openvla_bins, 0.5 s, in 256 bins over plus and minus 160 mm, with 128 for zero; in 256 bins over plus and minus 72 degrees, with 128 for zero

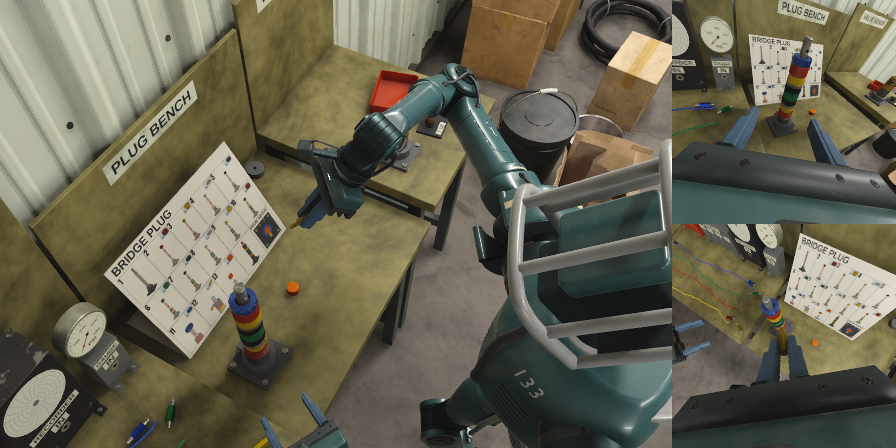R -51 -12 1039, -55 58 59, -27 -80 54, 12. L -85 326 1024, -49 -47 73, 85 -43 30, 68. Base. Camera 1299, -1 -58 -81

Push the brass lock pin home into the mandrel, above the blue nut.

120 150 135 122 131 142 0 128 128 128 128 128 128 159 128 128 128
